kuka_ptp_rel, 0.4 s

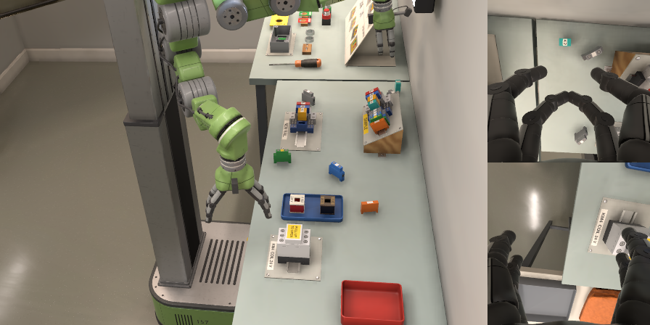R joints 62 -40 88 65 119 148 47, 240 -495 144, 0 0 -100, 98 19 0, 126, tips 18 -74 147, 18 74 147, -18 74 147, -18 -74 147. L joints 12 14 74 16 40 -117 121, 621 303 179, 14 1 -99, 6 -100 -1, 53, tips 18 34 146, 18 -35 146, -18 -4 146, -18 5 146. Torso joints 791. Base. Camera 487 -1550 1142, -16 77 -62, 99 15 -7

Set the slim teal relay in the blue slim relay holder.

R: PTP_REL {A1 0.07, A2 0.36, A3 -0.15, A4 -0.29, A5 0.07, A6 -0.05, A7 -0.02}
L: PTP_REL {A1 0.00, A2 1.75, A3 -4.59, A4 0.28, A5 -2.10, A6 3.77, A7 -2.10}
SET_base({forward 0.1, left 0.5, turn_left 0.02})
